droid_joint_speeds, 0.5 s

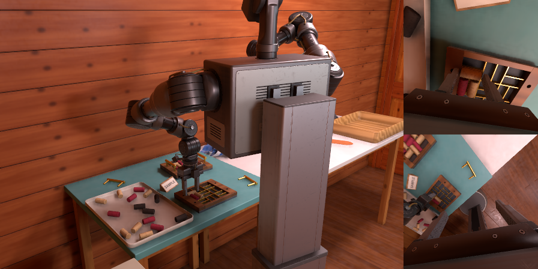R joints 120 26 -113 137 -65 12 -146, 380 -181 352, 0 0 -100, -27 -96 0, 110. L joints 69 12 -109 89 -66 -19 0, 443 98 38, 0 0 -100, 25 -97 0, 55. Torso joints 915. Base. Camera -851 641 766, 86 -40 -32, -43 -90 -1

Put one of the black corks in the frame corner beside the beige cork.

[0.00, -0.01, 0.00, 0.00, 0.00, 0.00, 0.01, 0.00, 0.09, 0.29, 0.00, 0.26, 0.00, 0.00, -0.19, 0.50, 0.000, 0.000, 0.000, 0.000]
